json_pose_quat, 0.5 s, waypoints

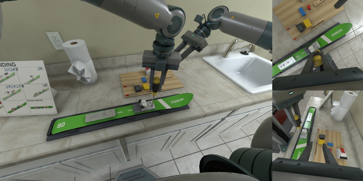R 577 -328 228, 0 66 -75, 100 -1 0, 44. L 437 -187 195, 0 0 -100, -39 -92 0, 29. Base. Head -14 46. Camera 134 -23 524, 67 -16 -72, -23 -97 0
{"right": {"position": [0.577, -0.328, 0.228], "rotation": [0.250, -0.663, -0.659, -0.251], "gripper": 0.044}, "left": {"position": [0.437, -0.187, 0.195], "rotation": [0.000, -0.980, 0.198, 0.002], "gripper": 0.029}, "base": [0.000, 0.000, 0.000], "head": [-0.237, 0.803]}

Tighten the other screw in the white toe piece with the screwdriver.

{"left": {"position": [0.437, -0.188, 0.189], "rotation": [0.000, -0.932, -0.362, 0.000], "gripper": 0.000}, "head": [-0.236, 0.800]}
